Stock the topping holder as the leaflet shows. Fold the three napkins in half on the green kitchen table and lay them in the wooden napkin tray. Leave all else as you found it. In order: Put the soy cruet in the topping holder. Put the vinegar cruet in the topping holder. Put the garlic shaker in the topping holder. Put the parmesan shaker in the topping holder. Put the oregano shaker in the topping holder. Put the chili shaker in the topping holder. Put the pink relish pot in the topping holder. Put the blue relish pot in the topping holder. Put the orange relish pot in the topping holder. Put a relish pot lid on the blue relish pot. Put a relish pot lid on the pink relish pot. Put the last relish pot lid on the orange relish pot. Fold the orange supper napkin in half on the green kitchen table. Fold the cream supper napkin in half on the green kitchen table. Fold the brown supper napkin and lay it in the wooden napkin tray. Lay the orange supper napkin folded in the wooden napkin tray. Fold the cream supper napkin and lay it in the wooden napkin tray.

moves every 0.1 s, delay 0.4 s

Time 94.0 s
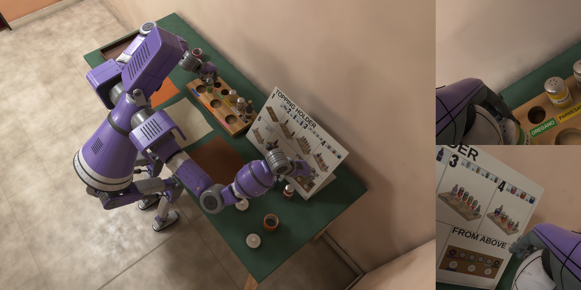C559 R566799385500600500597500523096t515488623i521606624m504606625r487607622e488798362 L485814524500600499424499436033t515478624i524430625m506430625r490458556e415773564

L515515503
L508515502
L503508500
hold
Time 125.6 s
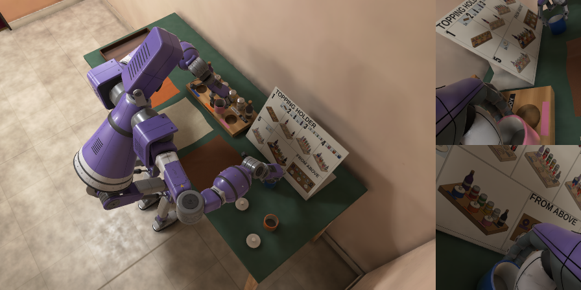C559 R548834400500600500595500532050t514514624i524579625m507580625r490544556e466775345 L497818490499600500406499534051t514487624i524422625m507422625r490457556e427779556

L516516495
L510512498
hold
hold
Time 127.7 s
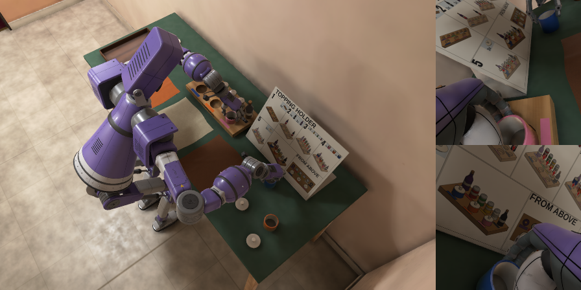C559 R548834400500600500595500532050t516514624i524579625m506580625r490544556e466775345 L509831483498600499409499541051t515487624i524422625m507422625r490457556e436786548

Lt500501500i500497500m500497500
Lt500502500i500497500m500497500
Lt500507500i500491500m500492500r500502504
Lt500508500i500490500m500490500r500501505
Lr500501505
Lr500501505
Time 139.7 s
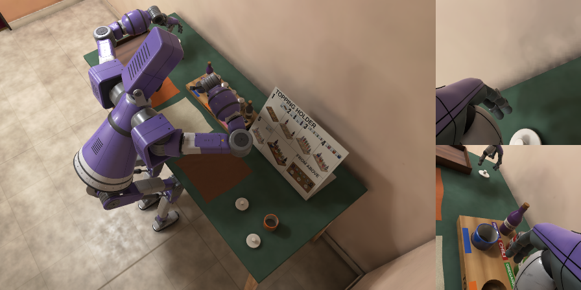C559 R485815501500600500510500599081t515499624i524594625m506595625r490540566e513782409 L432831631500600500440500420075t515499625i524409625m507408625r490460566e355783570

R524500462500512500500
R524499463499513500500
R525500462499513500500
R524500462500513500500
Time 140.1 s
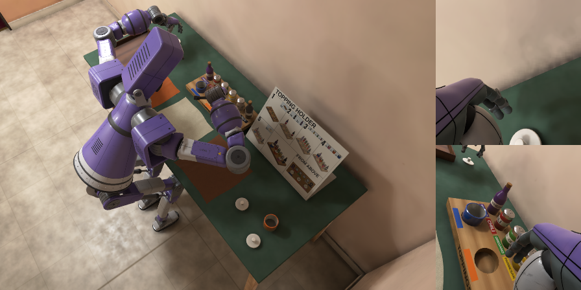C559 R494815485500600501525499597081t515499624i524594625m506595625r490540566e509782390 L432831631500600500440500420075t515499625i524409625m507408625r490460566e355783570

R525500460500514500500
R525500461499514500500
R527500460499514500500
R526500460500513500500
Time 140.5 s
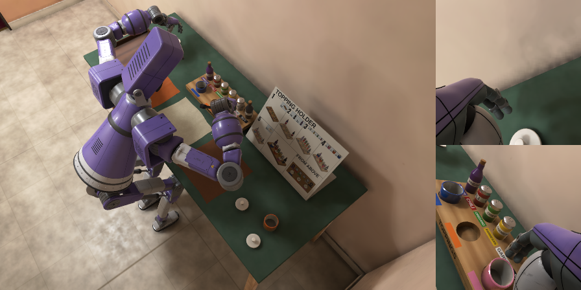C559 R503815471500600501541499591081t515499624i524594625m506595625r490540566e502781377 L432831631500600500440500420075t515499625i524409625m507408625r490460566e355783570

R523501458500513500500
R520500458500513500500
R518500456500512500500e467497476
R514501455499511500500
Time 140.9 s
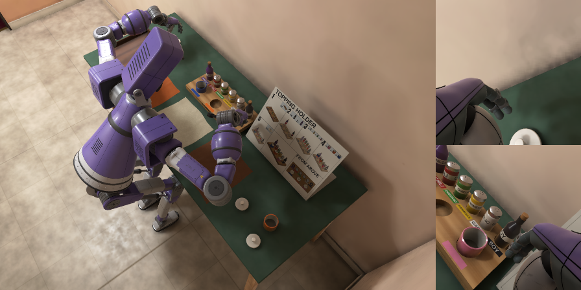C559 R514815454500600500558500581081t515499624i524594625m506595625r490540566e491779362 L432831631500600500440500420075t515499625i524409625m507408625r490460566e355783570

R512501456499511500500
R512501455499511500500
R512500456500511500500
R511500457500510500500e471498489
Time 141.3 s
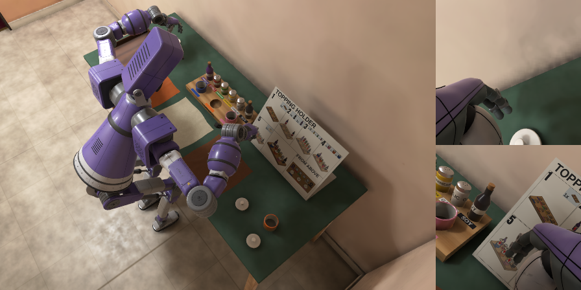C559 R523815433500600501573499568081t515499624i524594625m506595625r490540566e473776349 L432831631500600500440500420075t515499625i524409625m507408625r490460566e355783570

R511501457500510500500e475501492
R511501458500510500500e477501493
R511501459500510500500e482499496
R511501459499510500500e483498496
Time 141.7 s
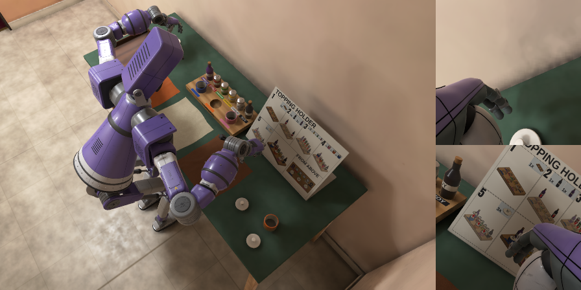C559 R527816417500600501582500557081t515499624i524594625m506595625r490540566e463775344 L432831631500600500440500420075t515499625i524409625m507408625r490460566e355783570

R511501460499510500500e486499497
R510500461500509500500e488499498
R510500462500509500500e489500498
R510500463499509500500e493499499
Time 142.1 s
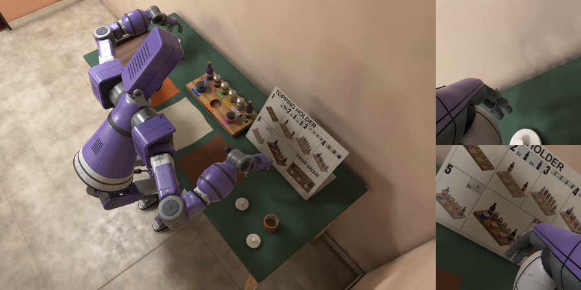C559 R532816399500600501590499545081t515499624i524594625m506595625r490540566e453775341 L432831631500600500440500420075t515499625i524409625m507408625r490460566e355783570

R510501464499509500500e494500499
R509501465500509500500e494500499
R509501465500509500500e495501499
R509500467500508500500
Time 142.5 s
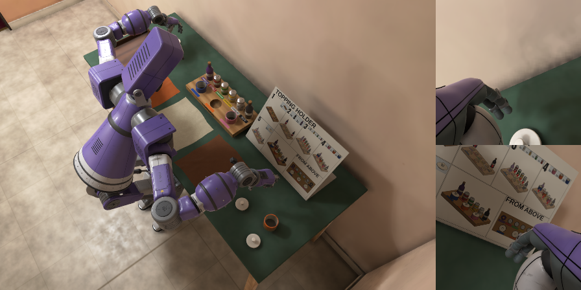C559 R536816383500600501595500532081t515499624i524594625m506595625r490540566e447774340 L432831631499600500440500420075t515499625i524409625m507408625r490460566e355783570

R510500467499508500500
R509501468499508500500
R508503471500508499500
R507507475500507499500
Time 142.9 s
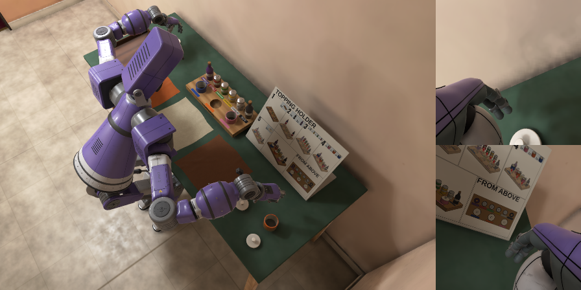C559 R540816368500600501598500520081t515499624i524594625m506595625r490540566e445775340 L432831631500600500440500420075t515499625i524409625m507408625r490460566e355783570

R505514482
R503520490
R501514496
R500506499
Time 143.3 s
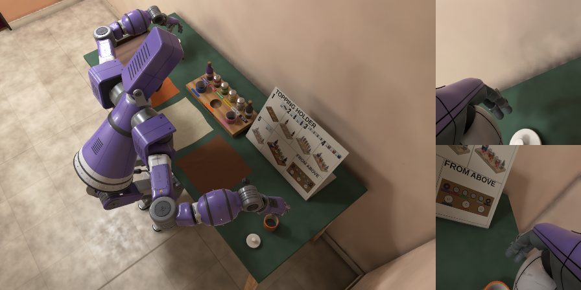C559 R543817355500600501600499508081t515499624i524594625m506595625r490540566e446774340 L432831631500600500440500420075t515499625i524409625m507408625r490460566e355783570

hold
hold
R500510501e501504500
R499520501500501501500e502505500
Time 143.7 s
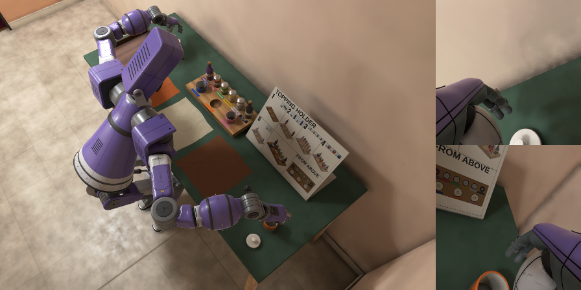C559 R544823351500600501600499506081t515499624i524594625m506595625r490540566e446775340 L432831631499600500440500420075t515499625i524409625m507408625r490460566e355783570

R499524501e501505500
R499523501
R499515501
hold
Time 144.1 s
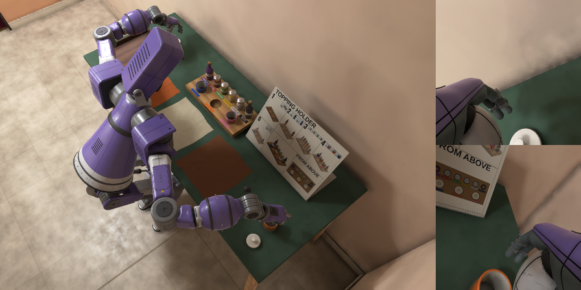C559 R544828351500600500600500506081t515499624i524594625m506595625r490540566e446776340 L432831631499600500440500420075t515499625i524409625m507408625r490460566e355783570

hold
R500500499
Rt500503500i500497500m500497500
Rt500509500i500491500m500492500
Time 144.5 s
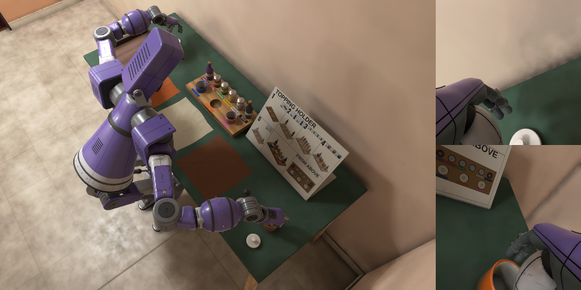C559 R544834352500600500600500506081t515499624i524594625m506595625r490540566e447777340 L432831631499600500440500420075t515499625i524409625m507408625r490460566e355783570

Rt500512500i500488500m500488500
Rt500512500i500488500m500488500
Rt500511500i500494500m500489500
Rt500503500i500495500m500495500
Ri500498500m500499500
Rt501510499i499495500m500496499r500500498
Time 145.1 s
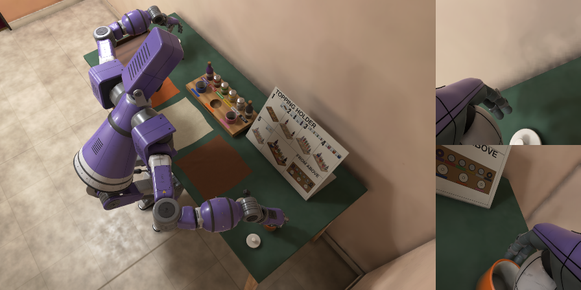C559 R544834351500600500600500506061t515508624i524584625m506585625r490540566e447777340 L432831631500600500440500420075t515499625i524409625m507408625r490460566e355783570

Rt501519498i499492499m500492498r500500497
Rt501522497i499490499m500490498
Rt501523496i499487498m500488497r500500497
Rr500500497
hold
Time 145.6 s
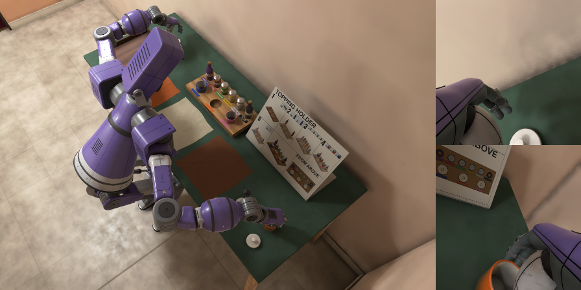C559 R544834351500600500600500506052t515512624i524580626m506580625r490540565e447777340 L432831631499600500440500420075t515499625i524409625m507408625r490460566e355783570

Rt502522496r500500497
hold
R500498500
R500488500r500501498
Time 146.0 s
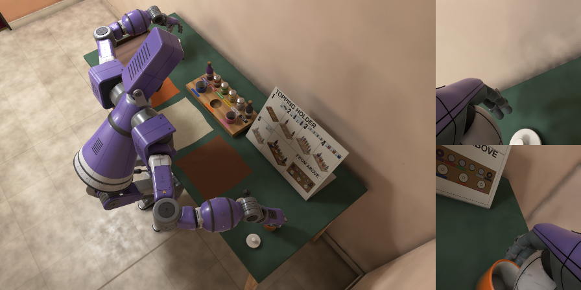C559 R544834351500600500600500506050t515514624i524579625m506579625r490540561e447777340 L432831631499600500440500420075t515499625i524409625m507408625r490460566e355783570

R500478500
R500472500
R500471501r500501499
R499475504499499500500
R498480510499498500500e500500500
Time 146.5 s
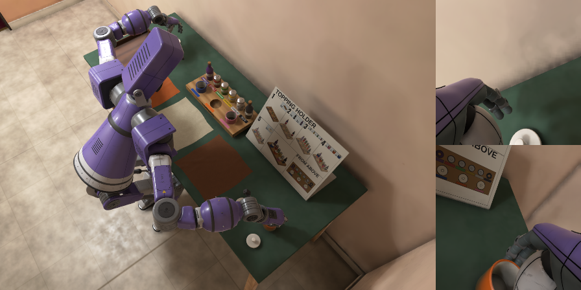C559 R544832351500600500600500506050t515514624i524579625m506579625r490541558e446777340 L432831631499600500440500420075t515499625i524409625m507408625r490460566e355783570

R496487517500495500500
R494493524500493500500
R493496528500492500500
R492498530500492500500
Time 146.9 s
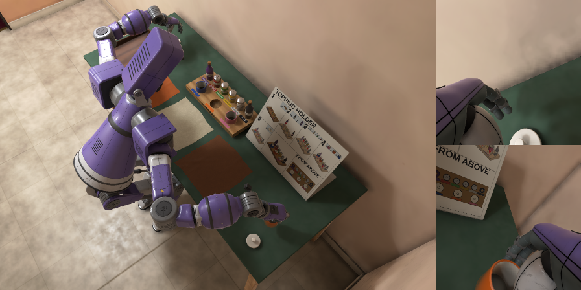C559 R544821352500600500600500506050t515514624i524579625m506579625r490542557e446774340 L432831631499600500440500420075t515499625i524409625m507408625r490460566e355783570

R492498531501492500500
R492498532501491500500
R492498533500490500500e504503500
R492498533500491500500e504503500
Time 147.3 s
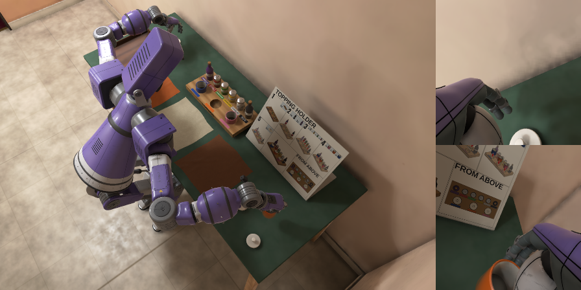C559 R541817361500600499599500515050t515514624i524579625m506579625r490542556e446774340 L432831631499600500440500420075t515499625i524409625m507408625r490460566e355783570

R491498535500491500500e507503501
R491498535500491500500e507501501
R491498536501490500500
R491498536501490500500
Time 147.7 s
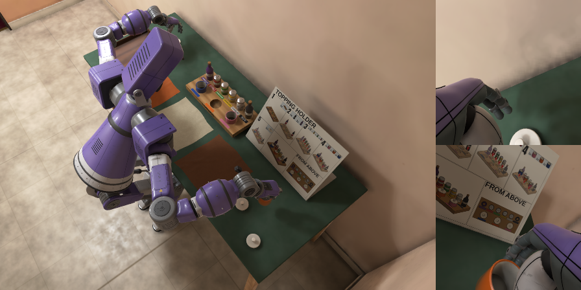C559 R538816376500600499596500529050t515514624i524579625m506579625r490542556e447774340 L432831631500600500440500420075t515499625i524409625m507408625r490460566e355783570

R490497538500489500500
R490498538500489501500
R490498538500490501500e518503504
R490498538500490500500e519503505
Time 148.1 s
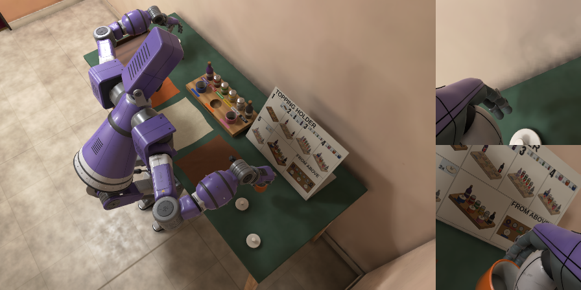C559 R535816389501600500592500540050t515514624i524579625m506579625r490542556e449775340 L432831631499600500440500420075t515499625i524409625m507408625r490460566e355783570

R490497539501489500500e522503507
R490497540501489500500e524504508
R490497541500489500500
R490498539500489500500
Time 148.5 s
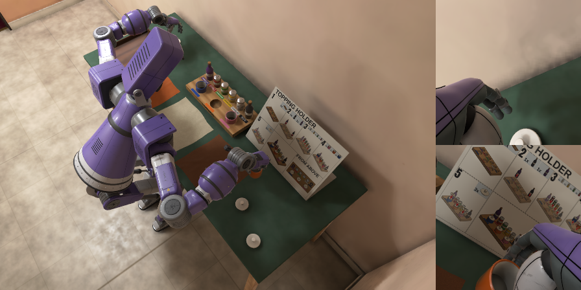C559 R530814407500600499583500555050t515514624i524579625m506579625r490542556e458775342 L432831631499600500440500420075t515499625i524409625m507408625r490460566e355783570

R490498540500489500500
R490498540501489500500
R487498539501489500500
R485498539500488500500
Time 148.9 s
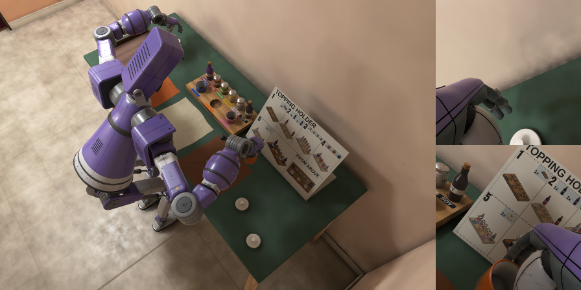C559 R526814422500600500575500566050t515514624i524579625m506579625r490542556e466776345 L432831631499600500440500420075t515499625i524409625m507408625r490460566e355783570

R483498536500488500500
R481499536500487500500
R481500535501487500500
R481500535501487500500
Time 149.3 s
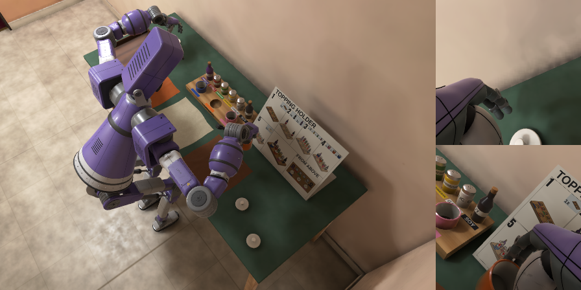C559 R521813439500600500563500578050t515514624i524579625m506579625r490542556e478777352 L432831631499600500440500420075t515499625i524409625m507408625r490460566e355783570

R481499534500487500500
R481499534500488500500
R482499532500489500500e522501529
R482500532500488500500e520499529 Le501497501
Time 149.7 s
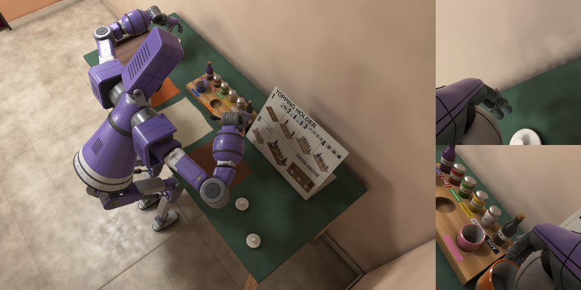C559 R514812454500600500547500588050t515514624i524579625m506579625r490542556e489778360 L432831631499600500440500420075t515499625i524409625m507408625r490460566e355783570

R483499531501488500500
R483499530501489500500
R483500529500489500500
R484500530500489500500
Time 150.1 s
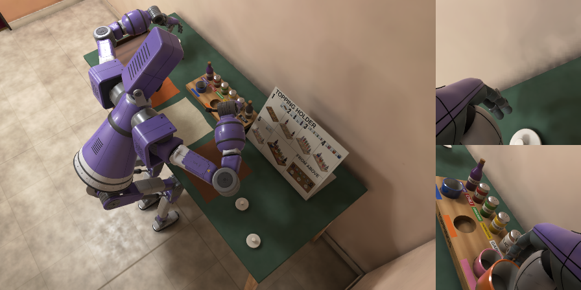C559 R505812470501600500529500596050t515514624i524579625m506579625r490542556e502780376 L432831631499600500440500420075t515499625i524409625m507408625r490460566e355783570

R485500529500490500500
R487501528500491500500
R488503528500491500500
R490505528500492500500
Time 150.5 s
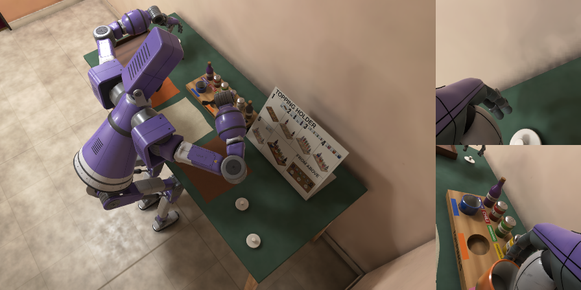C559 R498812483501600500512500599050t515514624i524579625m506579625r490542556e508781389 L432831631499600500440500420075t515499625i524409625m507408625r490460566e355782570

R492506528501493500500e505502528
R494507527501493500500e503501528
R495510523500494500500
R496515518500495500500
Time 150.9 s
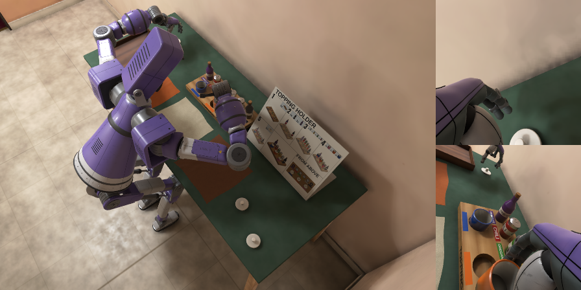C559 R493813494501600500501500600050t515514624i524579625m506579625r490542556e512782399 L432831631499600500440500420075t515499625i524409625m507408625r490460566e355782570

R498520511
R499523506
R500515502
R500505501
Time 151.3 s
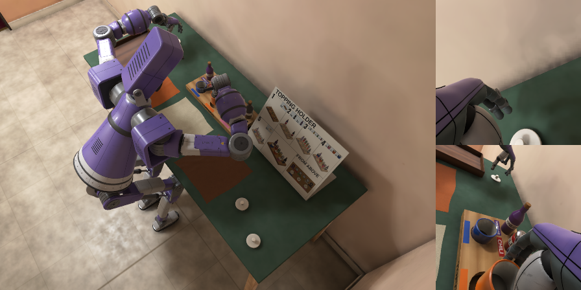C559 R490817506500600499490501599050t515514624i524579625m506579625r490542556e513784412 L432831631499600500440500420075t515499625i524409625m507408625r490460566e355782570

R500500500
hold
hold
R500503500500500501500
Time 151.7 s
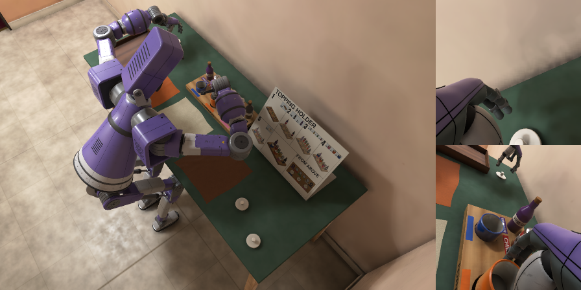C559 R490824508500600500488500599050t515514624i524579625m506579625r490542556e513788413 L432831631499600500440500420075t515499625i524409625m507408625r490460566e355782570

R500505500499501501500
R500507499
R500508499
R500509500
R500509500
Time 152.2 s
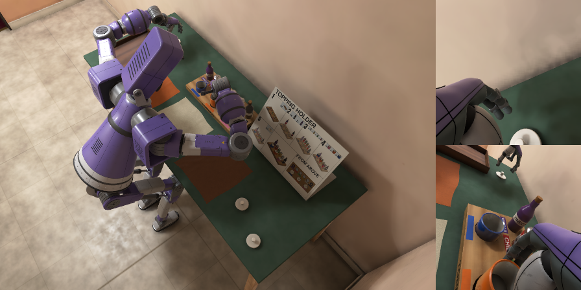C559 R490825508500600500489500599050t515514624i524579625m506579625r490542556e513788413 L432831631500600500440500420075t515499625i524409625m507408625r490460566e355782570

R500508500
R500507500
R500504500
hold
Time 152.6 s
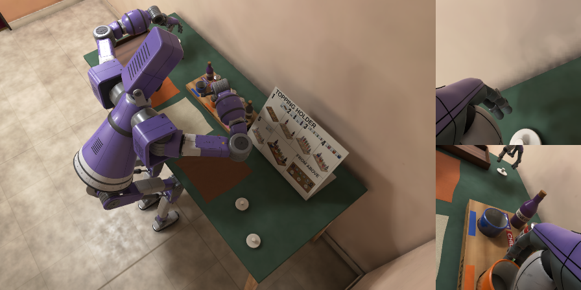C559 R490829508500600499489501599050t515514624i524579625m506579625r490542556e513790413 L432831631500600500440500420075t515499625i524409625m507408625r490460566e355782570

hold
Rt501511499i499494499m500494499
Rt500501500i500499500m500499500
Rt500499500i500501500m500501500
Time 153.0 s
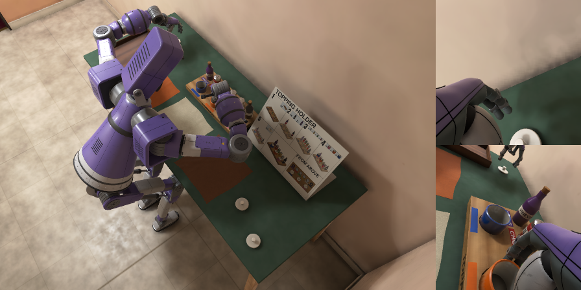C559 R490831508500600499489501599053t515512624i524579625m506579625r490542556e513791413 L432831631500600500440500420075t515499625i524409625m507408625r490460566e355782570

Rt500499500i500502500m500502500
Rt500499500i500503500m500503500
Rt500498500i500503500m500503500
Rt500492500i500508500m500508500r500499503
Rt500491500i500509500m500510500r500499505
Rr500499505
Rr500499506
Rm500501500
hold
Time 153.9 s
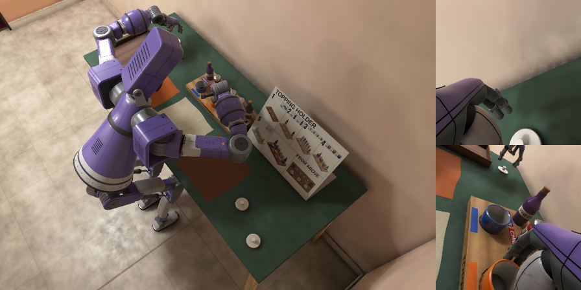C559 R490831508500600499489501599061t515508624i524584625m506584625r490542557e513791413 L432831631500600500440500420075t515499625i524409625m507408625r490460566e355782570

Rr500500502
Rr500500501
hold
hold
